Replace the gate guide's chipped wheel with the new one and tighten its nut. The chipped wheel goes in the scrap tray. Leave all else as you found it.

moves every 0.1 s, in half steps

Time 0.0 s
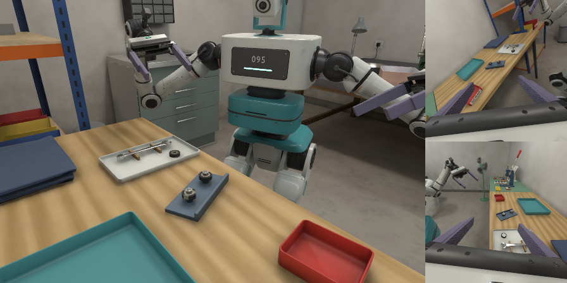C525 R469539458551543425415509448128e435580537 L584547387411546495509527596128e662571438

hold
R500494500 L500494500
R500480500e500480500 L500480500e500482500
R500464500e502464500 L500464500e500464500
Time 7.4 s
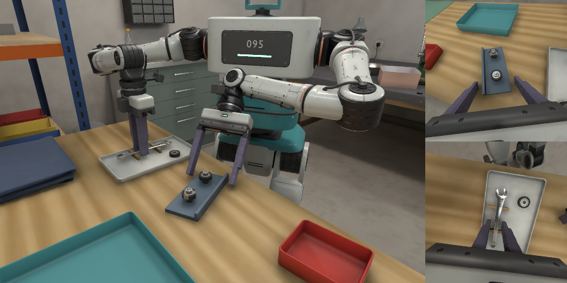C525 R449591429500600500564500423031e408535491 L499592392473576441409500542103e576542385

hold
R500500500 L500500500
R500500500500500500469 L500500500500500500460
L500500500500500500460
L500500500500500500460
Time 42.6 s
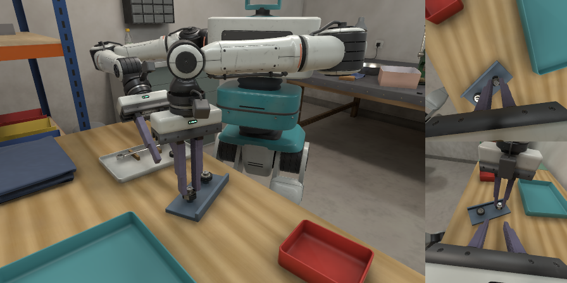C525 R475577393543567439418500442042e407533499 L489585371500600500408500460020e562516387

L500500500498616500500
L500500498498618500500
L500500500500618500500
L500500500500616500500
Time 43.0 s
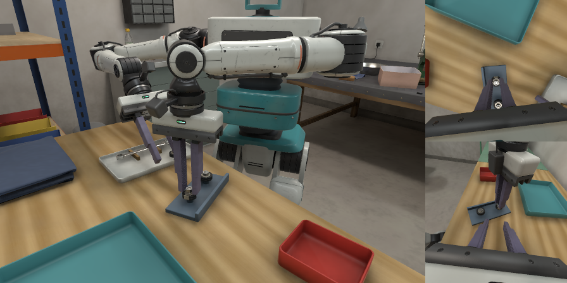C525 R475577393543567439418500442042e407533499 L489585371500600500411500545020e562517387

L500500500498616500500
L500500500498616500500
L500500500500616498500
L500500500500616498500
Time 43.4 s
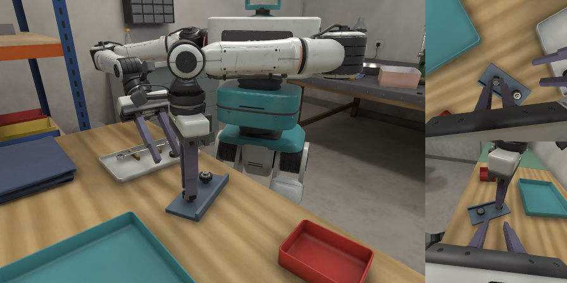C525 R475577393543567439418500442042e407533499 L489585371500600500477500597020e562517387

L500500500500616500500
L500500500500616500500
L500500500500616500500
L500500500500616500500
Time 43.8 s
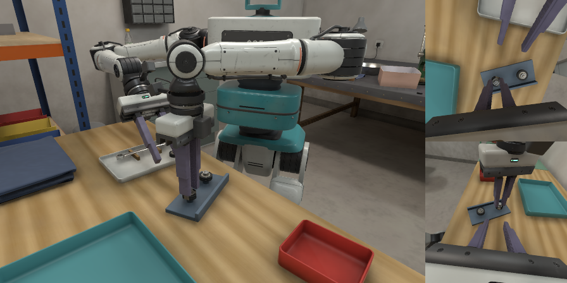C525 R475577393543567439418500442042e407533499 L489585371500600500560500580020e562518387

L500500500500616500500
L500500500498618500500
L500500500498618500500
L500500500500616498500
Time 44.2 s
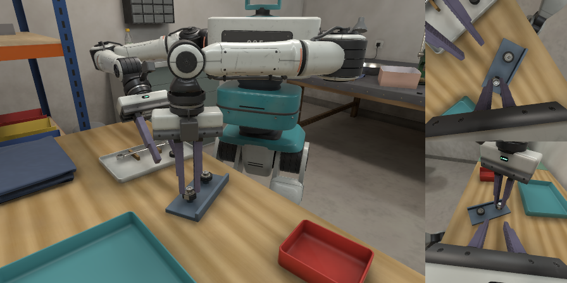C525 R475577393543567439418500442042e407533499 L489585371499600500600501505020e563518387

L500500500500616498500
L500500500500616500500
L500500500498608500489
L500500500498568500500
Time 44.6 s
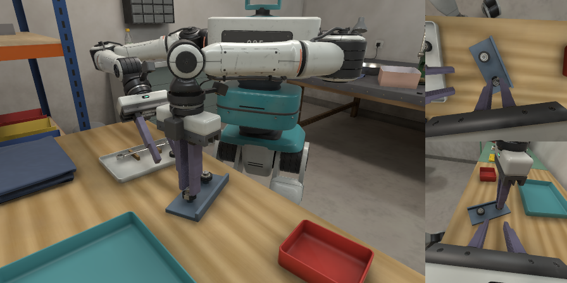C525 R475577393543567439418500442042e407533499 L489585371500600500570500429020e562519387

L500500500500524500500
hold
hold
L500500500500500500500
L500500500500500500497
L500500500500500500497
L500500500500500500497
L500500500500500500497
L500500500500500500497
L500500500500500500505
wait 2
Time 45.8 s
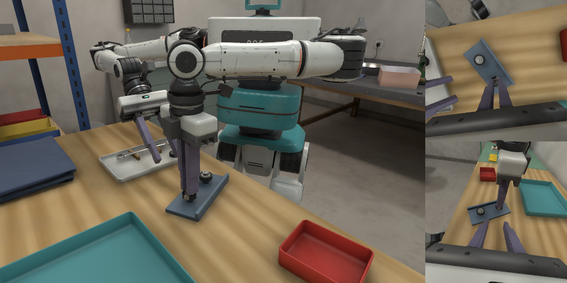C525 R475577393543567439418500442042e407533499 L489585371500600500562500421012e562519387

L500500500500454500500
L500500500500408500500
L500500500500392500500
L500500500502390500500
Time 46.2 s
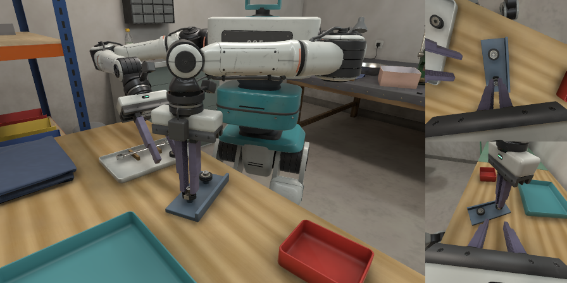C525 R475577393543567439418500442042e407533499 L489585371500600500597500474012e562519387

L500500500502390502500
L500500500500390502500
L500500500500390500500
L500500500500390500500
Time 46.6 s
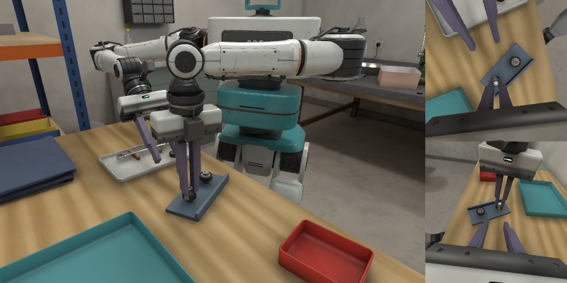C525 R475577393543567439418500442042e407533499 L489585371500600500584500554012e562518387

L502500500500390500500
L502500500500390500500
L502500500500390500500
L502500500500390502500
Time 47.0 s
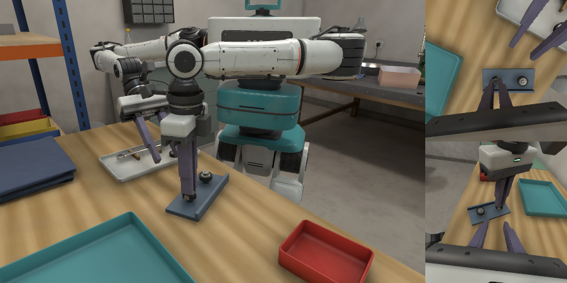C525 R475577393543567439418500442042e407533499 L488585371500600500518500598012e562518387

L502500500500390502500
L502500500502390500500
L502500500502390500500
L502500500500390500500
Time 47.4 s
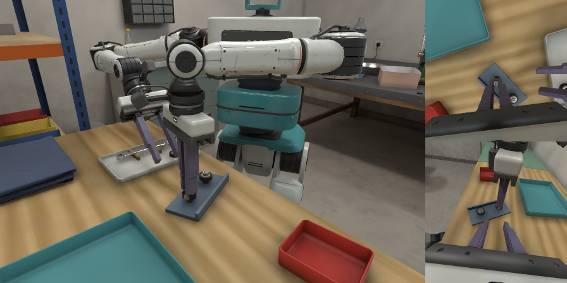C525 R475577393543567439418500442042e407533499 L488585371500600500440500580012e562518387

L502500500500390500500
L502500502502390500500
L502500502502390500500
L502500502500390500500e500492500
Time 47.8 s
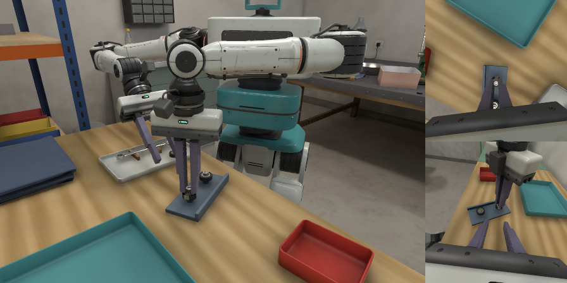C525 R475577393543567439418500442042e407533499 L489584371500600500400500510012e562517387

L502500502500390500500
L502500502502398500500
L500500500502436500500
L500496500
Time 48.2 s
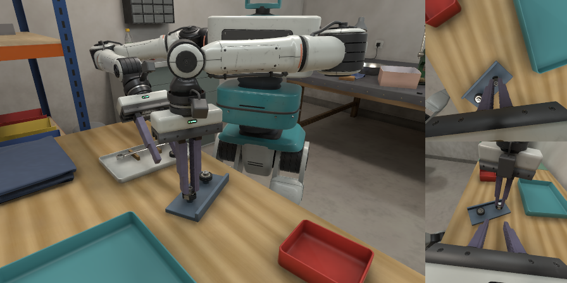C525 R475577393543567439418500442042e407532499 L489584371500600500412500453012e562516387

L500488502500496500500
L500480502
L500476500
L500476498
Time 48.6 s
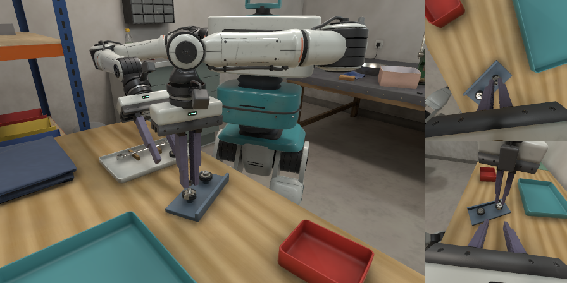C525 R475577393543567439418500442042e407532499 L489580371500600500412500452012e562514387

L500484500
L500492500
hold
hold
hold
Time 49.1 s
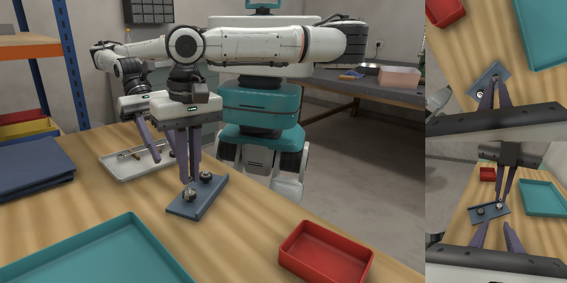C525 R475577393543567439418500442042e407532499 L489579371500600500412500452012e562513388

L502500502500500502500
L508498503499502506500
R504500497500502500500 L525496509498504518500
R507498491 L542494516498504528500
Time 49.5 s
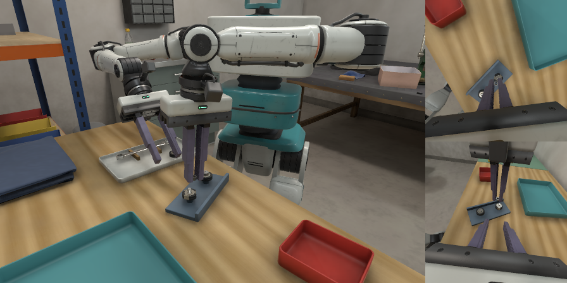C525 R475577393543567439418500443042e407533499 L492578373490600498412490454012e570513384

R517498476500504500500 L556494522499504538500
R526496457500506500500 L563494527498506542500
R534496444500508500500 L568494531498508546500e672528497
R539494437500510502500 L574496532497508550500
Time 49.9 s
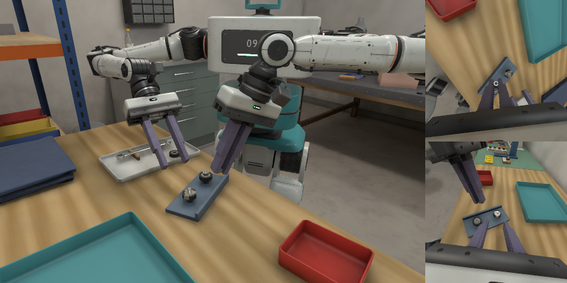C525 R481577383540567437415500447042e409536488 L506577379458591496418460458012e604517380

R543494433500510502500 L582500537497508554500
R533494448498508500500 L578502535495508552500
R518498472 L568504531494506546500
R503500490500502500500 L543504522496504530500
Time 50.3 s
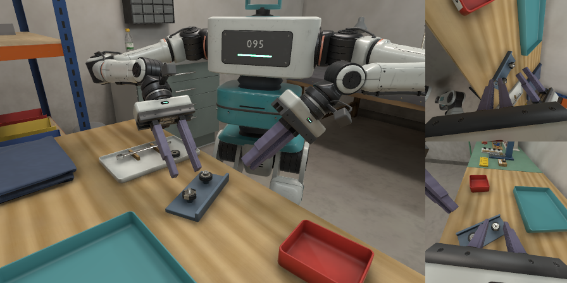C525 R487576374537567435413500451042e413539474 L522577386429570495436432464012e642528394

L521502509498502514500
L508502501
hold
L500500500500500500500
hold
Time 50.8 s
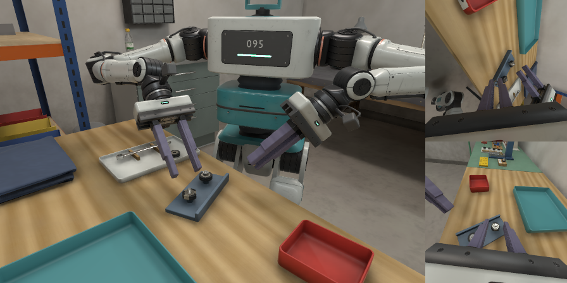C525 R487576374537567435413500451042e413539474 L523577386426567495438429465012e648529399

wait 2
R500502498
R503506496
R505516493
R506528489
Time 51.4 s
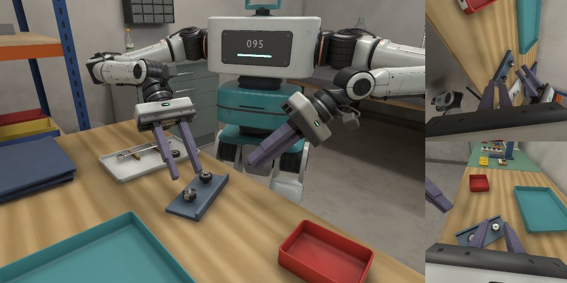C525 R488577373537567435413500451042e414540473 L523577386426567495438429465012e648529399

R506536485e508512489
R508536485e508512489
R506528487e507512491
R505520493
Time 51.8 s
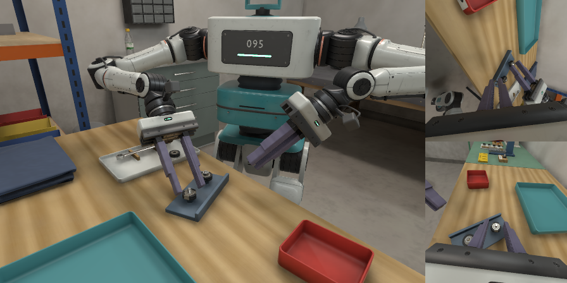C525 R489585370537567436413500451042e416543471 L523577386426567495438429465012e648528399

R501510494
R500504498
hold
R500500500500500500480
R500500500
hold
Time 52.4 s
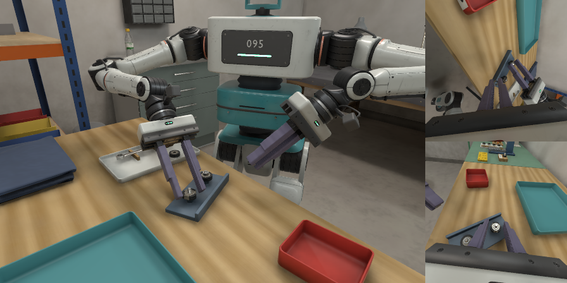C525 R490586369537567435413500451042e416543470 L523577386426567495438429465012e648528399

hold
hold
hold
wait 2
R500498500
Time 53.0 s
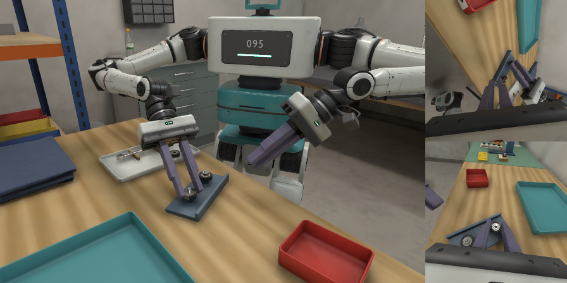C525 R490586369537567435413500451031e416543470 L523577386426567495438429465012e648528399

R500490500
R500482500
R500476500
R500474500
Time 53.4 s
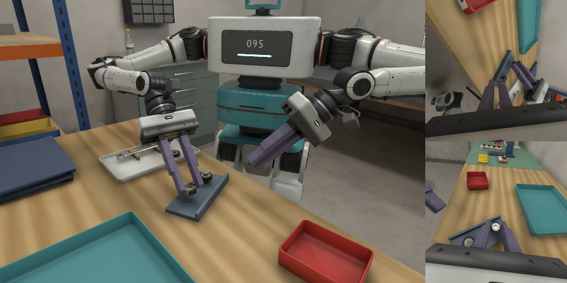C525 R490582369537567435413500451031e416542470 L523577386426567495438429465012e648528399

R500476500
R500482500
R500488500
hold
